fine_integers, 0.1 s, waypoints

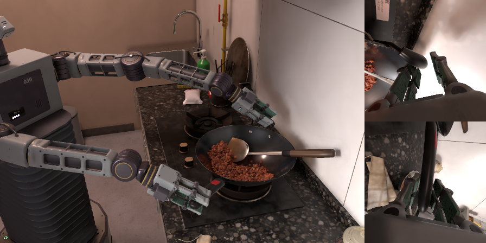R 960 -37 189, 83 34 -45, 45 6 89, 33. L 957 494 196, 79 26 -55, -3 92 39, 34. Camera 1324 -643 867, -49 71 -51, 84 55 -3
95959,-3703,18906,13836,18300,12202,3288,95674,49379,19589,1913,21800,4632,3396

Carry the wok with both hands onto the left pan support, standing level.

96144,-3640,19042,14220,17979,12415,2455,95633,49515,19571,1839,21823,4682,6
